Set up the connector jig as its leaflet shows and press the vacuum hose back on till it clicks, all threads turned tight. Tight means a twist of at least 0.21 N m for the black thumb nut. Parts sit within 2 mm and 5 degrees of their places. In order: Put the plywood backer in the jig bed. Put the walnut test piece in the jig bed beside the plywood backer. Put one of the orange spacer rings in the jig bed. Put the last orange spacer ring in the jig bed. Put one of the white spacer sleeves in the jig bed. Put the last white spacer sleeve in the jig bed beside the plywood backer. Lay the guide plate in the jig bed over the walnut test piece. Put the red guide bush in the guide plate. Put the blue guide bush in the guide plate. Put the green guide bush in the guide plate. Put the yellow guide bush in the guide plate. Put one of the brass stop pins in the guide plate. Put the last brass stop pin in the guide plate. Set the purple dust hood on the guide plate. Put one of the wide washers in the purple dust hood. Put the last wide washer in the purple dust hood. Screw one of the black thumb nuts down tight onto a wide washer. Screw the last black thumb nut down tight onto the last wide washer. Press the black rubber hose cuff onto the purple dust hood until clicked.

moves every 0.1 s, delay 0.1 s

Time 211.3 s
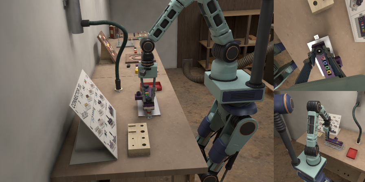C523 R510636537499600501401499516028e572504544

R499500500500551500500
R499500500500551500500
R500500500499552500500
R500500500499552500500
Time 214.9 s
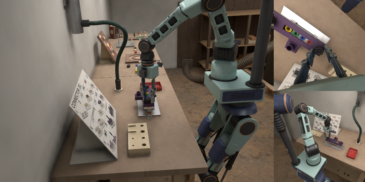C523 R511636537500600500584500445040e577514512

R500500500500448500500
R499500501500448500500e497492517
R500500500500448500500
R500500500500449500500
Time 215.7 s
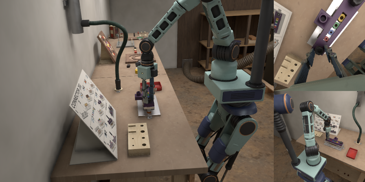C523 R510636537500600501555499584040e575507528

R500500500500449500500e497497512
R500500500500449500500
R500500500500449500500
R500500500500448500500
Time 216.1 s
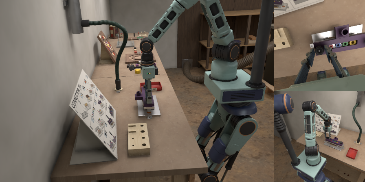C523 R510636537500600501489499599040e573505534

R500500500500448500500
R500500500500449500500
R500500500500448500500
R500500500500449500500e498500509
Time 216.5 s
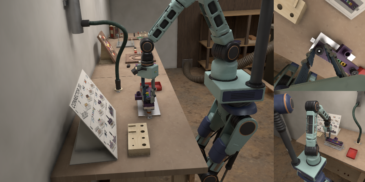C523 R510636537500600501422499562040e572504541

R500500500500449500500
R500500499500449500500
R501500500500448500500
R501500500500452500481
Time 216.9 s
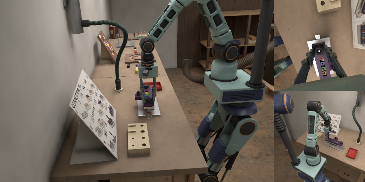C523 R510636537499600501402500479040e572504545

R500500500500472500500
R500500500500495500500
R500500500500522500500
R500500500500542500500
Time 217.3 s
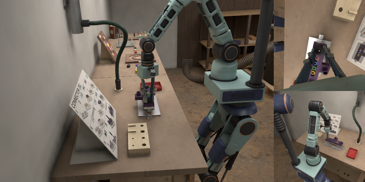C523 R510636537499600501412500453029e571503548

R500500500500550500500e502501486
R500500500500552500490
R500500500500552500500
R499500500499551500500
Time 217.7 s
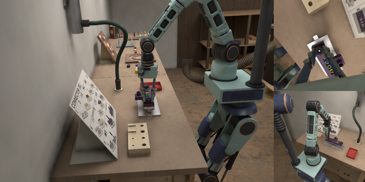C523 R510636537500600501403499526028e572504543

R499500500499552500500
R500500500499552500500
R500500500499552500500
R500500500499552500500e503503485
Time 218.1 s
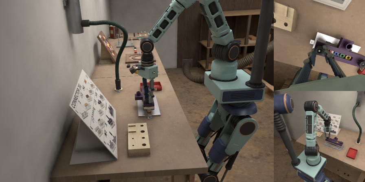C523 R510636537500600501442499581028e573504538

R500500500499551500500
R500500500499552500500
R500500501499551500500
R500500501499552500500
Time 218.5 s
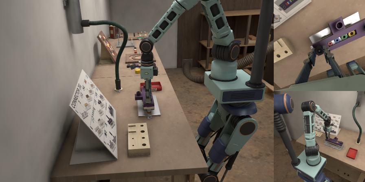C523 R510636537500600501516499599028e574506532

R500500500499551500500
R500500500499552500500
R501500500499552500500e504507482
R501500500499552500500
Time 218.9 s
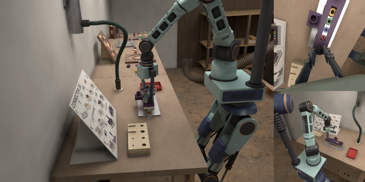C523 R510636537500600500587500550028e575508526

R501500500500552500500
R501500500500551500500
R501500500500552500500
R501500500500552500500
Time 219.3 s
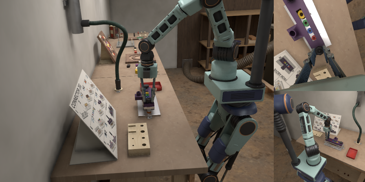C523 R510636537500600500596500474028e576511517

R501500500500551500500e503513478
R501500499500552499500
R501500499500551499500
R501500499500552499500
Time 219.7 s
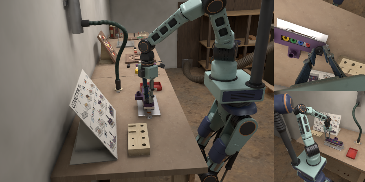C523 R510636537500600500549500413028e577516508

R501500499499551499500
R501500499499548499500e501517481
R501500499499530499500
R501500499499510500500
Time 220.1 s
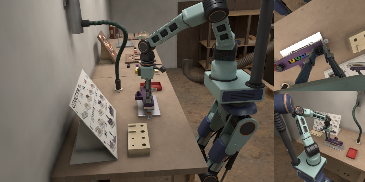C523 R510636537500600500480500402028e578523499

hold
hold
R501500499499498500512
R501500499499494500500
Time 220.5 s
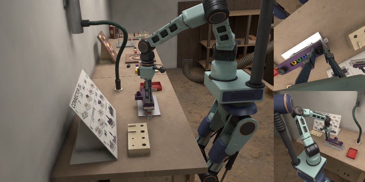C523 R510636537500600500476500403028e578525498

R501500499499476500500
R500500501500457500500
R500500501500449500500
R500500500500449500500
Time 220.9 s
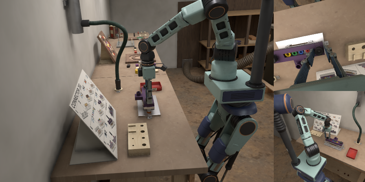C523 R511636537500600500520500402040e577521502

R499500500500449500500
R499500501500448501500
R500499501500447501500e498488520
R501499501500449500500
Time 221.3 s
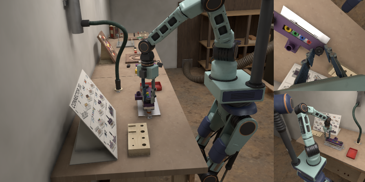C523 R510636537500600500578500438040e576514512

R500500500500449500500
R499500500500448500500
R500500500500448500500
R500500500500449500500
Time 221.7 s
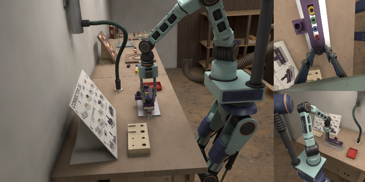C523 R510636537500600500598500521040e575510520

R500500500500449500500
R499500500499449500500e497495514
R500500500499449500500
R500500500500449500500
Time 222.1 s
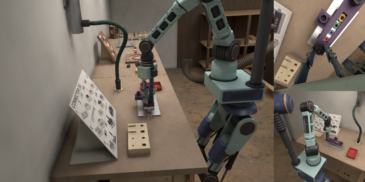C523 R510636537500600500554500584040e574507528

R500500500500449500500
R499500500500449501500
R500500500500448501500
R500500500500452500481
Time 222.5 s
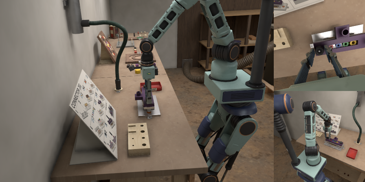C523 R510636537500600500490500599040e573505535

R499500500500471500500
R500500500500496500500
R501500500500523500500
R501500501500543500500e503503486
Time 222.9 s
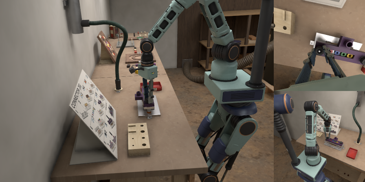C523 R510636537500600500453500588029e573505538

R501500501500551499500
R501500501500553499500
R501500500500553499490
R501500500500553499500
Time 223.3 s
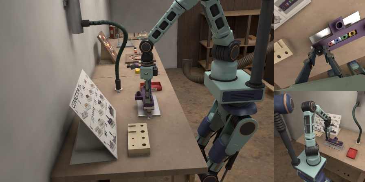C523 R510636537500600500528500596028e574506532

R501500500500552499500
R501500500500552499500e503506482
R501500500500552499500
R501500499499553499500
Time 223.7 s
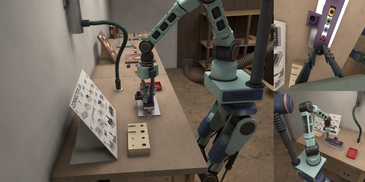C523 R510636537500600500583500556028e575508525

R501500499499553499500e503509480
R501500499500552499500
R501500499500552499500
R501500499500553499500
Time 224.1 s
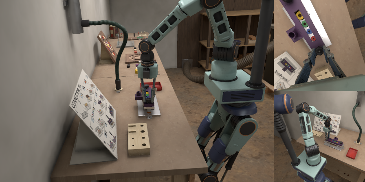C523 R510636537500600500595500470028e576512517

R501500499499554499500
R501500498499550499500
R500500498499531499500
R500500499500512499500e500505493
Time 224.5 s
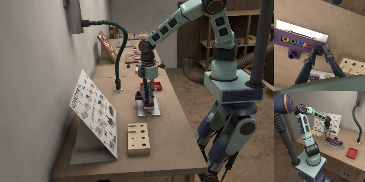C523 R511636537500600500556500417028e577516508

hold
hold
R500500499500503500512
hold
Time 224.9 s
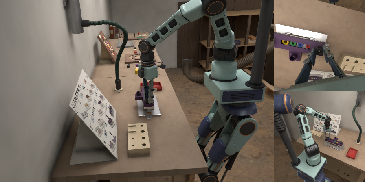C523 R510636537500600500549500413028e577517507

hold
hold
R500499501
R500496500
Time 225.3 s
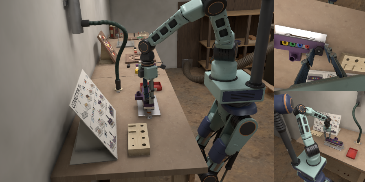C523 R510636537500600500546500411041e577518507

R500492500
R500486501
R500481503499500500500
R497482510498500503500
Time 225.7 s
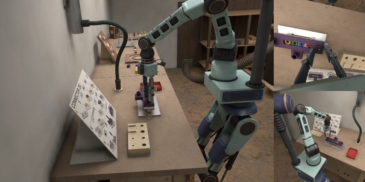C523 R510631537500600500546500411040e579516508

R491486520496501506511
R486493534494502510500
R481498545492503514500
R479502549491503515500e484486542
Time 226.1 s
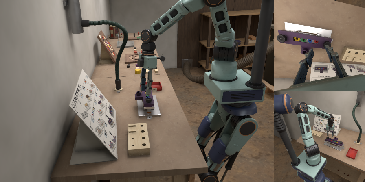C523 R507627546491599495545499411048e580510516

R479504549492503515500e481491541
R479506549493503516500e478495542
R480507549493503516500e475501541
R480508550493503516500e469508537
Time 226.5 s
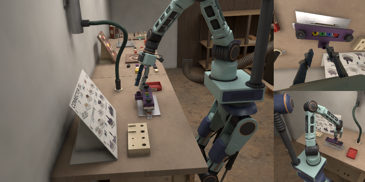C523 R498629570464592483541499409051e572506536

R480509549493503516500e465515535
R479509548493503516500e462521536
R479509550493503517500e461527539
R478509550494503517500
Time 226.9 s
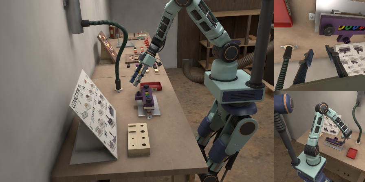C523 R490633592443579476537499407051e558512552

R478510549494503517500
R478510548494503517500
R478511548494503516500
R477511544494503515500e481543546
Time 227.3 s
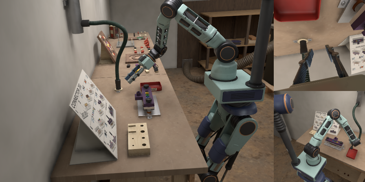C523 R483636611426562474533500406051e544526573

R477511538494503514500e486541539
R481509525496502510500
R486507513498501506500
R492504504
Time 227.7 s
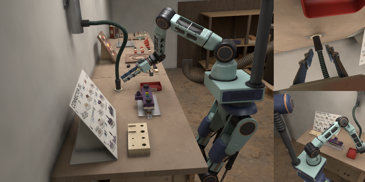C523 R474641629414544473530499405051e539543591

R497502499500501501500
hold
hold
R499501498500498500500
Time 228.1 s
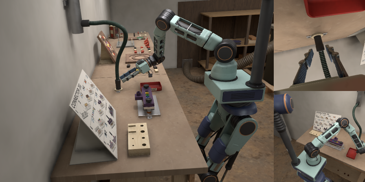C523 R472642630413542473529500404051e539545593

R496503496500497500500
R490507494
R483509493
R482509493
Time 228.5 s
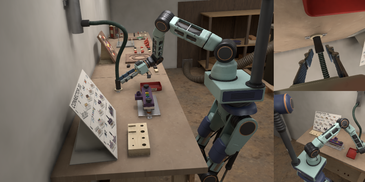C523 R470643628414542471532500405051e538547593

R485508494
R490504496
R495502498500500500460
R498501500500501500460
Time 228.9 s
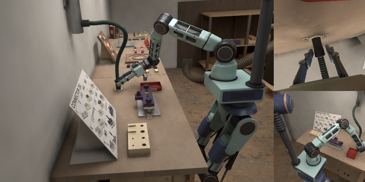C523 R463647626414542471532499405051e536550592

R499501500500503500460
R500500500500502500460
hold
hold
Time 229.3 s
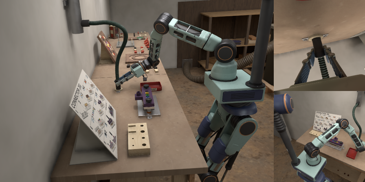C523 R463647626413542473530499405034e536549591

hold
hold
R500496500e499498495
R500490500
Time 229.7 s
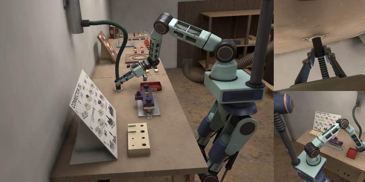C523 R463647626413542473530499404033e536549591

R500482499
R501477499
R502478496500499500500
R505480490500497500500
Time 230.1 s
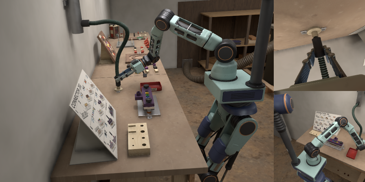C523 R463639626413542473530500404033e538545589

R513482476500494500500
R521483464500492500500e507479484
R525484456500490500500e508479481
R526486454500488500500e509480483
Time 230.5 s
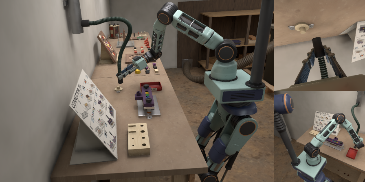C523 R468632616416542467536500407033e541536584

R527487453500488500500e510481485
R527488453500488500500e510482485
R527490453500488500500e510483485
R528491452499488500500e511484485
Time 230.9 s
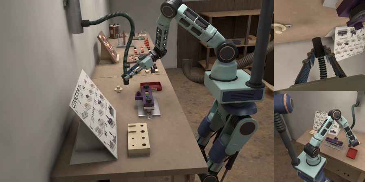C523 R481626593423542452553500415033e545527576

R528491452499488500500e512485484
R527492453500487500500e511486484
R525495456500488500500
R523499460500490500500
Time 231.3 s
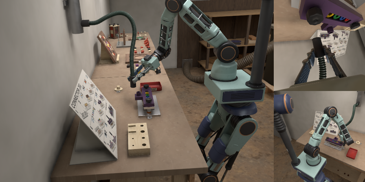C523 R490622574431542441565500424033e550520568

R517503471500493500500
R510506483500495500500
R503505494
hold
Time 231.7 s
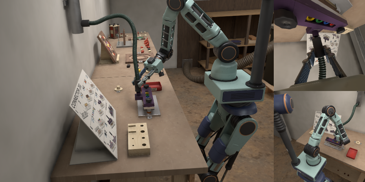C523 R498624560438542433573500432033e551518565

hold
hold
R501501501
R502503501
R501504500
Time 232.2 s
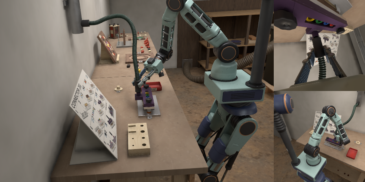C523 R498624560438542433573499432033e551518565

R500504500
R500504500
R500504500
R500503500
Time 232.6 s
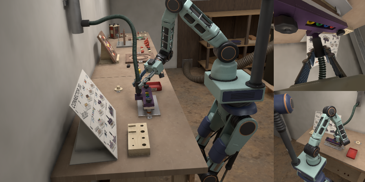C523 R498626560438542433573499432033e549519566

hold
hold
hold
R500505500
R500510500
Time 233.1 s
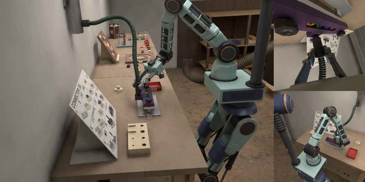C523 R498627560438542433573499432033e549520566

R500512500
R500513500
R500512501501501500500
R500516500
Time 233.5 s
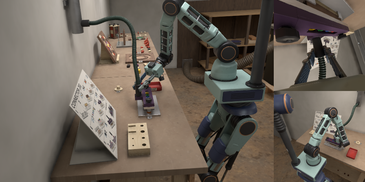C523 R498630560438541433573500432033e546524567

R500517500
R499515500
R500510500e498503495
R500504500
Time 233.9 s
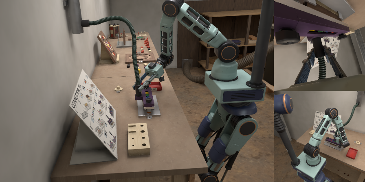C523 R498630561437539433573500432034e545525568

R500503500
hold
hold
R500500500
